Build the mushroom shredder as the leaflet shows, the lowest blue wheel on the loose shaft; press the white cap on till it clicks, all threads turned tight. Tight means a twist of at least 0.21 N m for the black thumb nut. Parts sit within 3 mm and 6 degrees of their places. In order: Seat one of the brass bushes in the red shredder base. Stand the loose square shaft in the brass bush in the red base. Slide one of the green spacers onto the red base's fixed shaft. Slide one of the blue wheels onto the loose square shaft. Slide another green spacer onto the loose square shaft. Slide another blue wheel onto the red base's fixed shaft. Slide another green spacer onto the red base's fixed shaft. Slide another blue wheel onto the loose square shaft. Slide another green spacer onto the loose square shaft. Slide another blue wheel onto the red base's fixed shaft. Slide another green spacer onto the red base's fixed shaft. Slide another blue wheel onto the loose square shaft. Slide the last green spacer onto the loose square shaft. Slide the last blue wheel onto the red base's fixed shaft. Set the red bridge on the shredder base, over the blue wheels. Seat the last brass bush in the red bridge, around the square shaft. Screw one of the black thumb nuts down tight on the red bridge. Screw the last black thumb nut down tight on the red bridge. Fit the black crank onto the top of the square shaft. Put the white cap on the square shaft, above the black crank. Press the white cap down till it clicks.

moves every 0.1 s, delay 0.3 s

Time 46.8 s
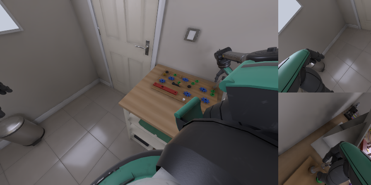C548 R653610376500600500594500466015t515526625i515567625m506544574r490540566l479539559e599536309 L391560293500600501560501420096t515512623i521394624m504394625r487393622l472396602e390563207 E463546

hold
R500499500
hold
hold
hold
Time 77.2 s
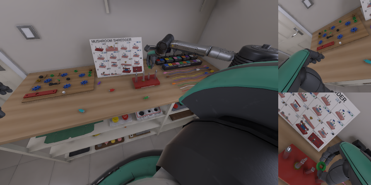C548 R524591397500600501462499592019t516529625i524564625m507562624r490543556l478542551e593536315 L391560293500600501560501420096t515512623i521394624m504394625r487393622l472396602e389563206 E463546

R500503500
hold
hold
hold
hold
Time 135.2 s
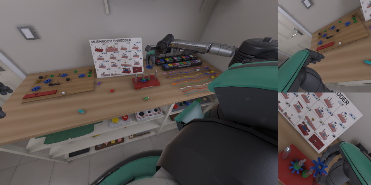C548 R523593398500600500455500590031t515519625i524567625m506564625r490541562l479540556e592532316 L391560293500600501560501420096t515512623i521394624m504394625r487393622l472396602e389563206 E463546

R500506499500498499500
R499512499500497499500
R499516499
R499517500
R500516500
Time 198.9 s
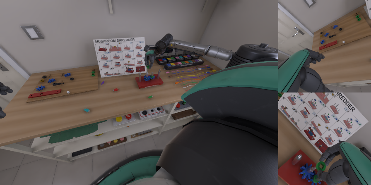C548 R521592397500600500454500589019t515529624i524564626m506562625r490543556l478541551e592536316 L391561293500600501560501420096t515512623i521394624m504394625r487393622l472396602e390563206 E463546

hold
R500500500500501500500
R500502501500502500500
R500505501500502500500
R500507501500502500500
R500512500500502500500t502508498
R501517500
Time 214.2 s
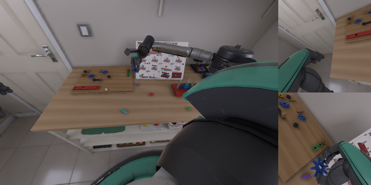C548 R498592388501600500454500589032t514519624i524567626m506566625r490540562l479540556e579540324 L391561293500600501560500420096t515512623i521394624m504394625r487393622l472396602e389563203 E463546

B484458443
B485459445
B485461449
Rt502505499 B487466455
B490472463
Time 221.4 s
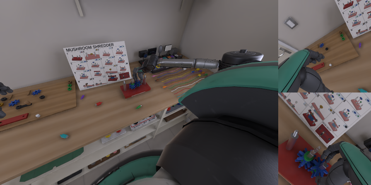C548 R502612379500600500440500580048t515513625i524577626m506576625r490540563l479540557e588542319 L391561293500600501560501420096t515512623i521394624m504394625r487393622l472396602e390563206 E463546

R500498500l500499501
R500490500
R500479500t500501500
R500469500
R500462499
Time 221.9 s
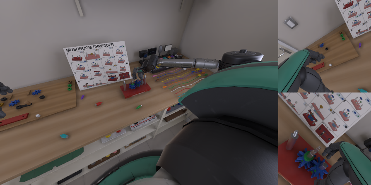C548 R502612379500600500440500580064t515507625i524586625m506586625r490540566l479539559e588542319 L391561293500600501560501420096t515512623i521394624m504394625r487393622l472396602e390563206 E463546

R500460499
R500460499
R500466500
R500475500499499500500
R500486500
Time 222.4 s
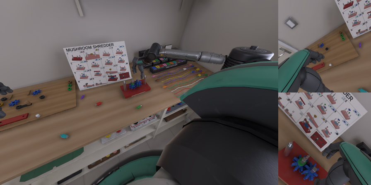C548 R502596379500600501440499580063t515508625i524586625m506586625r490540566l479539559e590538317 L391561293500600501560501420096t515512623i521394624m504394625r487393622l472396602e390563206 E463546

hold
hold
hold
R501499500500501500500
R507498500499504500500
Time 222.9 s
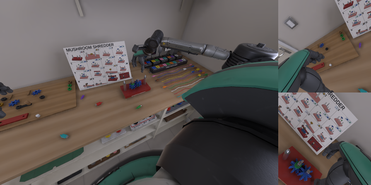C548 R502584379500600500440500580063t515508625i524586625m506586625r490540566l479539559e590536317 L391561293500600501560501420096t515512623i521394624m504394625r487393622l472396602e390563206 E463546

R518496500497509502500
R531492500495514503500
R543486499494519504500
R551480497493524504500
R553474494494527503500e523473470 Le500500500
R551467492496527501500e519462469
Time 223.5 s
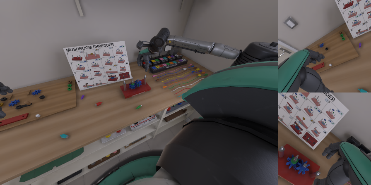C548 R512582379497600495453503588063t515508625i524586625m506586625r490540566l479539559e594534314 L391561293500600501560500420096t515512623i521394624m504394625r487393622l472396602e390563206 E463546

R547461488498527499500e514453467
R535457486500525498500e506452470
R523459484501522496500e497453476
R511463483502518495500e491454480
R502469484502514494500e486458485
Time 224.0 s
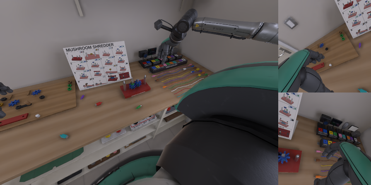C548 R538565374490599493500508600063t515508625i524586625m506586625r490540566l479539559e605517297 L391560293500600501560500420096t515512623i521394624m504394625r487393622l472396602e389563206 E463546

R496476486502510494500e484465490
R494484489502507495500e486474493
R495491494501504497500e490484497
R498497497e496494499
R500499500500500500500
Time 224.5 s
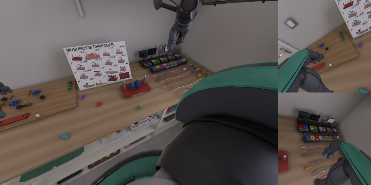C548 R541549367498600499529501596063t515508625i524586625m506586625r490540566l479539559e601494287 L391561293500600501560501420096t515512623i521394624m504394625r487393622l472396602e390563206 E463546

hold
hold
hold
B500501503
B501503511
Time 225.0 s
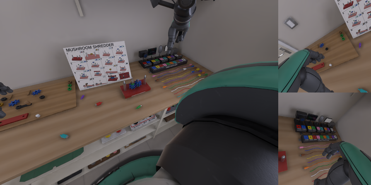C548 R540547365500600500531500595063t515508625i524586625m506586625r490540566l479539559e598490286 L391560293500600501560501420096t515512623i521394624m504394625r487393622l472396602e389563206 E463546

B503506522
B504510533
B505513542
B506515550
B507518558
B507520565
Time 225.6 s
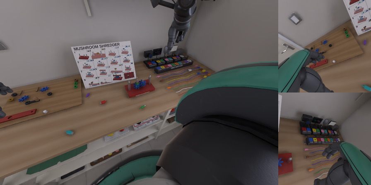C548 R540547365500600500531500595063t515508625i524586625m506586625r490540566l479539559e597490286 L391560293500600501560501420096t515512623i521394624m504394625r487393622l472396602e389563206 E463546

B507521571
B508522575
B508524578
B508524579
B508524580
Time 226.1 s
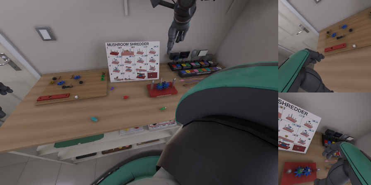C548 R540547365500600500531500595063t515508625i524586625m506586625r490540566l479539559e598490286 L391561293500600501560500420096t515512623i521394624m504394625r487393622l472396602e389563206 E463546

B509524578
B508523575
B508521571
B507520566
B507518559
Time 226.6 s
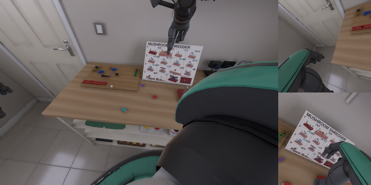C548 R540547365500600500531500595063t515508625i524586625m506586625r490540566l479539559e598490286 L391561293500600501560500420096t515512623i521394624m504394625r487393622l472396602e390563206 E463546

B506515552
B505512543
R502500500 B503510533
B502507523
B502504513
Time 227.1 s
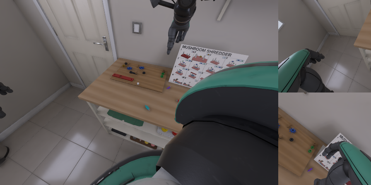C548 R540547366501600500531500595063t515508625i524586625m506586625r490540566l479539559e598490286 L391561293500600501560500420096t515512623i521394624m504394625r487393622l472396602e390563206 E463546

B502501507
B505498513
B510495527
B516492542
B520491554
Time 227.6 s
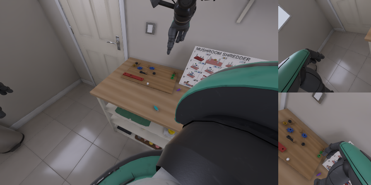C548 R540547365500600500531500595063t515508625i524586625m506586625r490540566l479539559e598490287 L391561293500600501560501420096t515512623i521394624m504394625r487393622l472396602e390563207 E463546

B524490563
B526489569
B527489572
B526489571
B524490566
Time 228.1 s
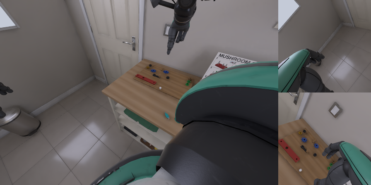C548 R540547365500600500531500595063t515508625i524586625m506586625r490540566l479539559e598490286 L391560293500600501560501420096t515512623i521394624m504394625r487393622l472396602e389563206 E463546

B521491557
B517492546
B512494533
B507497518
hold
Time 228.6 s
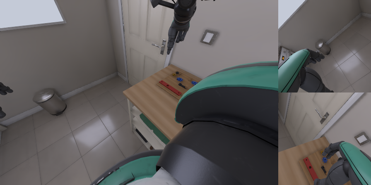C548 R540547365500600500531500595063t515508625i524586625m506586625r490540566l479539559e598490286 L391561293500600501560500420096t515512623i521394624m504394625r487393622l472396602e390563206 E463546

hold
hold
hold
hold
hold
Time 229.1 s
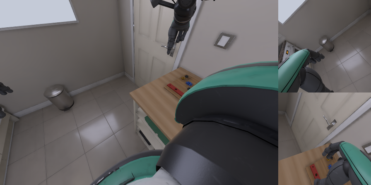C548 R540547365500600500531500595063t515508625i524586625m506586625r490540566l479539559e598490286 L391561293500600501560500420096t515512623i521394624m504394625r487393622l472396602e390563206 E463546

hold
hold
hold
R501501500499501500500
R505508502497505502500
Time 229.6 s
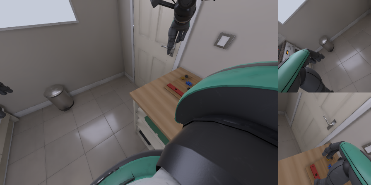C548 R540547365500600500531500595063t515508625i524586625m506586625r490540566l479539559e598490286 L391561293500600501560500420096t515512623i521394624m504394625r487393622l472396602e390563206 E463546

R513519504492511505500
R523533505486520508500e498504510
R533546505481529510500e496505514
R544556502478538511500e496508517
R554564497476547509500e497512519
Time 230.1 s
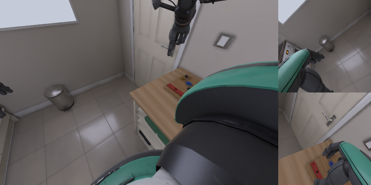C548 R543551366497600494538507592063t515508625i524586625m506586625r490540566l479539559e598491288 L391561293500600501560501420096t515512623i521394624m504394625r487393622l472396602e390563206 E463546

R564568489476554506500e497514520
R574568481476559501500e497516520
R583563472477561496500e498518519
R589555464480562490500e499520517
R592544459483561484500e499520514
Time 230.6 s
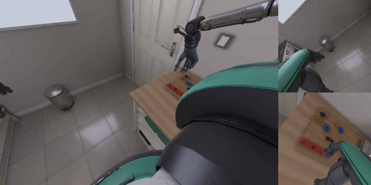C548 R567582364463588471584545529063t515508625i524586625m506586625r490540566l479539559e597496297 L391561293500600501560501420096t515512623i521394624m504394625r487393622l472396602e390563206 E463546

R591530456486557480500e500519512
R587516456489551478500e501518509
R580504459492544477500e501516507
R570496464495537477500e501514506
R557490471496529479500e502511503
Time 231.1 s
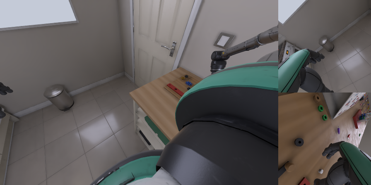C548 R615609344458591492559521422063t515508625i524586625m506586625r490540566l479539559e596507305 L391561293500600501560501420096t515512623i521394624m504394625r487393622l472396602e389563206 E463546

R543489479497521483500e501509502
R529491486499514488500
R515495493500507494500
R504498498500502498500
hold
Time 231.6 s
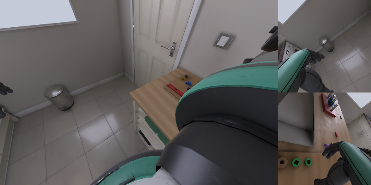C548 R652607327494600500502500400063t515508625i524586625m506586625r490540566l479539559e597515308 L391561293500600501560501420096t515512623i521394624m504394625r487393622l472396602e389563206 E463546

hold
R500500500
R500502500t500502499i500496500m500496500
R500510500t500508499i500490500m500491500
R500518500t500501500i500498500m500499500
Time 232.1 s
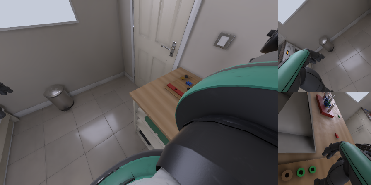C548 R656605325500600500495500400063t515508625i524586625m506586625r490540566l479539559e597515308 L391561293500600501560501420096t515512623i521394624m504394625r487393622l472396602e390563206 E463546

R500524500t500503500i500498500m500498500r500500498l500501499
R500525500t500502500i500497500m500497500r499500500l501500500
R500521500t500504500i500495500l500500501
R500514500t500505500i500496500m500495500r500500501l500500501
R500507500t500502500i500499500m500499500
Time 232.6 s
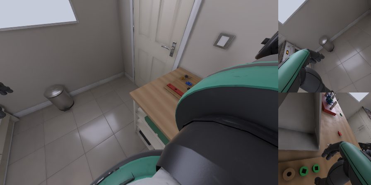C548 R656614325500600500496500400053t515512624i524580625m506581625r490540565l478539559e599520308 L391561293500600501560501420096t515512623i521394624m504394625r487393622l472396602e390563206 E463546

Rt500499500
Rt499500500i500499500m500499500
R500499500499499500500t500503500i500498500m500498500r500500498l501500499
Rt500501500i500499500m500499500r500499500l501500500
R500500499500500500500t500502500i500499500m500499500r500500501
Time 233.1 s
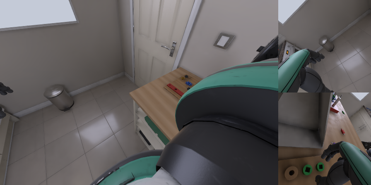C548 R656619325500600500496500400045t515516624i524576625m506577625r490540566l478539560e600526307 L391561293500600501560501420096t515512623i521394624m504394625r487393622l472396602e390563206 E463546

Ri500501500r500500501
hold
R499500500
R498501499m500501500
R497503498
R497503497
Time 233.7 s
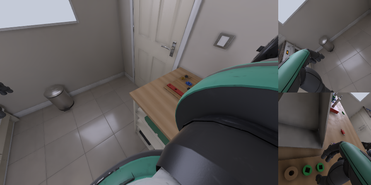C548 R656619325500600500496500400041t515518624i524575625m506575625r490540566l479539560e600526307 L391561293500600501560501420096t515512623i521394624m504394625r487393622l472396602e390563206 E463546

R497503497
R497503497
R498504497
R499504499
R499505499
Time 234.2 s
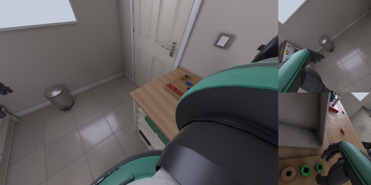C548 R654621324500600500496500400042t515518624i524575625m506575625r490540566l479539560e600525307 L391561293500600501560501420096t515512623i521394624m504394625r487393622l472396602e390563206 E463546

R499505500
R500505500
R500505500
R500505499
R500505499
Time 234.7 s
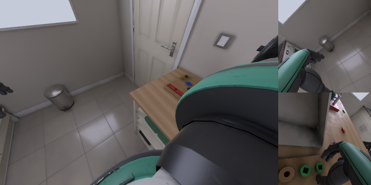C548 R654623323500600500496500400042t515518624i524575625m506575625r490540566l479539560e600526307 L391561293500600501560501420096t515512623i521394624m504394625r487393622l472396602e390563206 E463546

R500500500
hold
hold
hold
hold
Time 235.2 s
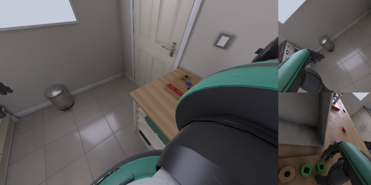C548 R654625323500600500496500400042t515518624i524575625m506575625r490540566l479539560e601528307 L391561293500600501560501420096t515512623i521394624m504394625r487393622l472396602e390563206 E463546

hold
R500500500t500503500i500497500m500497500
Rt500509500i500492500m500491500
Rt500512500i500488500m500488500
Rt500511500i500488500m500488500
Rt500501500i500499500m500499500
Rt501504499i500498499m500499499r500500498l500500498
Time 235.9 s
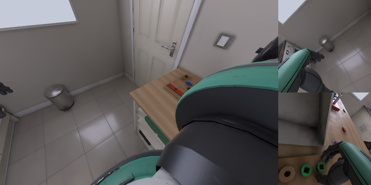C548 R654625323500600500496500400031t515524624i524571625m506570625r490540566l479539560e600527307 L391561293500600501560501420096t515512623i521394624m504394625r487393622l472396602e390563206 E463546

Rt501508497i499497498m500499498r500500497l500500497
R500500500t501507498r500500497
Rt501507498i499495499m500497499r500500497l501500497
Ri499494499r500500497
Rr500500497l501501498
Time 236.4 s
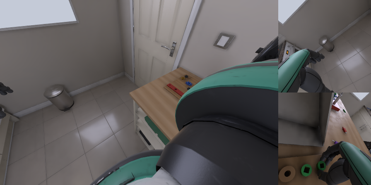C548 R654625323500600500496500400019t515530624i524566625m506563624r490540564l479539558e600527307 L391561293500600501560501420096t515512623i521394624m504394625r487393622l472396602e390563206 E463546

R500497500r500500497l500500498
R500489500
R500479500r500501497l500500498
R500469500
R500462500
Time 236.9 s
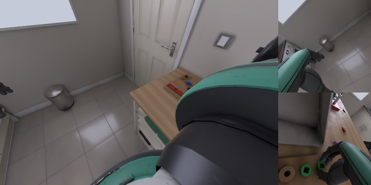C548 R654624323500600500496500400019t515530624i523566625m506563624r490540560l479540554e600527307 L391561293500600501560501420096t515512623i521394624m504394625r487393622l472396602e389563206 E463546

R500460500r499501499l500501499
R500462500500500500500
R500468500
R500476500500500500500t500506499r500501499l500501499
R501487500
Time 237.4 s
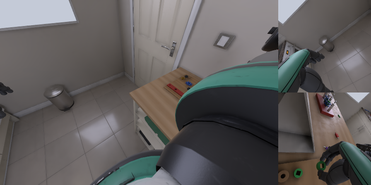C548 R654605323500600500496500400019t515530624i523566625m506563624r490541557l479540552e597514308 L391561293500600501560501420096t515512623i521394624m504394625r487393622l472396602e390563206 E463546

hold
R500500500
hold
hold
R498501501500498500500
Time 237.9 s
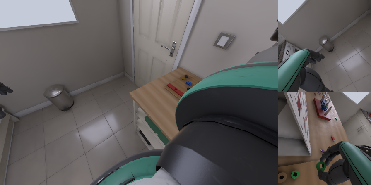C548 R654597323500600500496500400019t515529624i523565625m506562624r490542556l478542551e595507307 L391561293500600501560501420096t515512623i521394624m504394625r487393622l472396602e390563206 E463546

R494503504500495500500
R489505509500491500500
R483508515500485500500t502507498i500496499r500501500
R477509521500479499500
R470510527500473499500e488488505
R462510534500468500500e488487503
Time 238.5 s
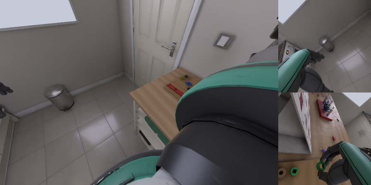C548 R651598325500600500504500400019t514529624i523565625m506562624r490542556l478542551e593505308 L391561293500600501560501420096t515512623i521394624m504394625r487393622l472396602e389563206 E463546

R454509541500462500500e485487505
R447505547501456500500e482486506
R440500551501452500500e481486505
R434494554501449500500e483487503
R427487556501445500500e486487500
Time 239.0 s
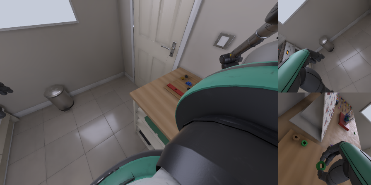C548 R633604342500600499556499417019t515530624i524566625m506562624r490543556l478542551e586499310 L391561293500600501560501420096t515512623i521394624m504394625r487393622l472396602e389563206 E463546

R418478557501441500500e491488497
R410468556501439500500e499491494
R408460550501441500500e507496492
R417458538501449501500e511501493
R431461527501459501500e511504495
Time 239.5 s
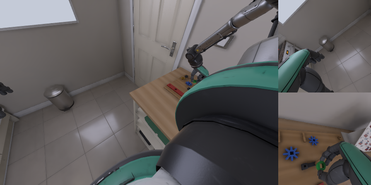C548 R595600372500600499600500503019t515530624i524566625m506562624r490543556l478542551e578492311 L391561293500600501560500420096t515512623i521394624m504394625r487393622l472396602e390563206 E463546

R445465518501468501500e509505497
R456471511501475501500e507505499
R467477507501482501500e505505500
R477484504500488501500e503503500
R488491502500493501500e502503500
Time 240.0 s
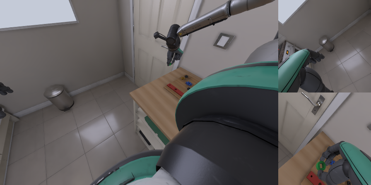C548 R552580391501600499561500579019t515530624i524566625m506562624r490543556l478542551e581492309 L391561293500600501560501420096t515512623i521394624m504394625r487393622l472396602e390563206 E463546

R496496501500497501500
hold
hold
hold
hold
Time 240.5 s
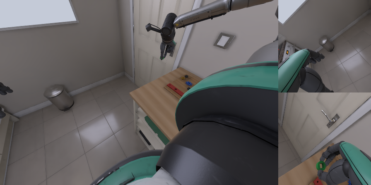C548 R541572393500600500543500590019t515530624i524566625m506562624r490543556l478542551e583493309 L391561293500600501560500420096t515512623i521394624m504394625r487393622l472396602e390563206 E463546

B496501492
B488504477
Ri499494499m500499500 B480507460
B474509447
B469511438
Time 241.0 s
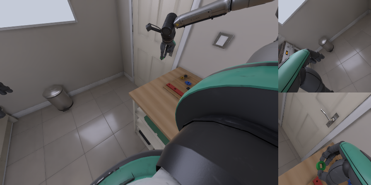C548 R541573393500600500543500590019t515530624i524566625m506562624r490543556l478542551e582493309 L391561293500600500560500420096t515512623i521394624m504394625r487393622l472396602e390563205 E463546

B466512434
B467512435
B471510441
B477508452
B484506466
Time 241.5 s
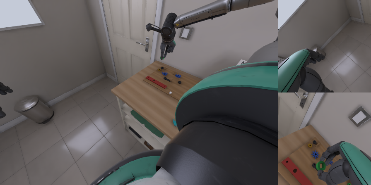C548 R541572393500600500543500590019t515530624i524565626m506563625r490543556l478542551e579493313 L391560293500600501560501420096t515512623i521394624m504394625r487393622l472396602e389563205 E463546

B492503483
B496500492
B493498487
B486497474
B479496461
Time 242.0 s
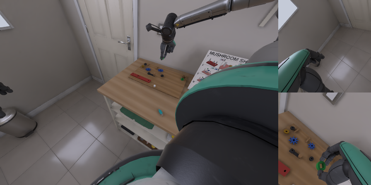C548 R541572393499600500543500590019t515530624i524565626m506563625r490543556l478542551e582493310 L391560293500600501560501420096t515512623i521394624m504394625r487393622l472396602e389563207 E463546

B473495451
B468494441
B465493434
B463493428
B461494425
